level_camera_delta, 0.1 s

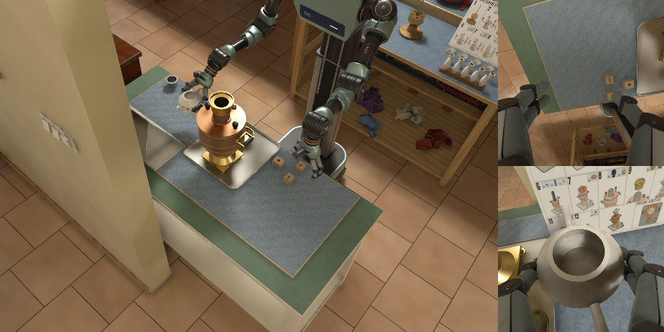R -215 1504 1524, -55 67 -50, -66 3 75, 104, tips 0 -62 146, 12 59 147, -12 59 147. L 264 1352 1035, 0 100 -1, -57 1 82, 92, tips 0 55 145, 12 -55 146, -12 -54 147. Base. Camera 1664, 3 80 61, 100 -4 0

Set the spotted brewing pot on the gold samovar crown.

R507447489499487500485t500527501i500479501m500478501 L500500500500500500499t500500500i500500500m500499500 B500500500
